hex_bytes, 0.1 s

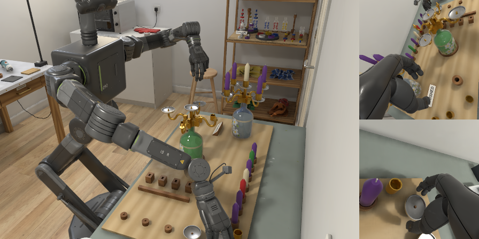R 105 768 655, 0 100 0, 49 0 -87, 67, tips 15 6 124, 23 89 126, 7 87 126, -10 40 66, -22 40 59. L 67 515 1369, 0 100 0, -33 0 94, 47, tips 14 -16 124, 24 -78 125, 6 -77 125, -10 -40 66, -21 -39 60. Base. Camera 1571, -1 48 88, 100 2 0

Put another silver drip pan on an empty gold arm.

80080080080080080060C8008148008007F08008007EB800800800800800800800800800800800800800844800800800800800800800800800800800800800800800800800800
